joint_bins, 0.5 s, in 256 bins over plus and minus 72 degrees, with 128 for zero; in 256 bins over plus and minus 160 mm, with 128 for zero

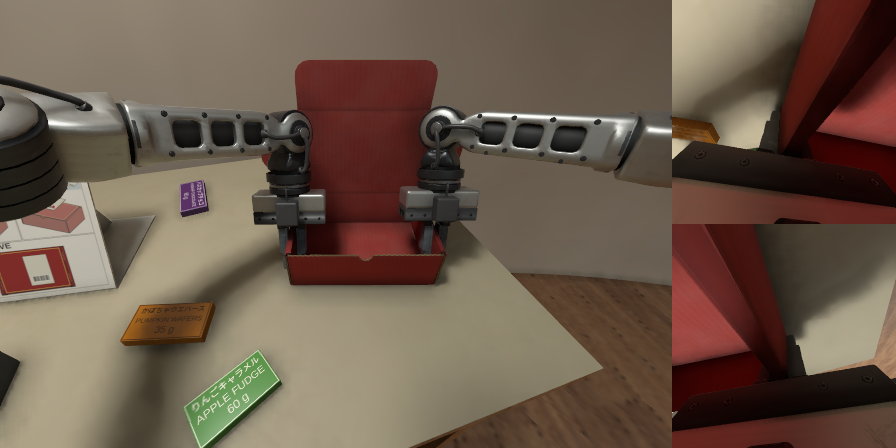R joints 93 47 -101 93 -68 96 -126, 389 -224 30, -42 7 -90, -16 -99 0, 8. L joints 98 2 -113 64 -55 90 -134, 429 6 24, -39 6 -92, -16 -99 0, 13. Torso joints 277. Base. Head -10 42. Camera 119 -13 377, 74 -13 -66, -17 -99 0

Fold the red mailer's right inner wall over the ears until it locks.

125 127 127 126 126 125 127 54 128 128 128 127 128 128 128 31 128 128 128 128 128 128
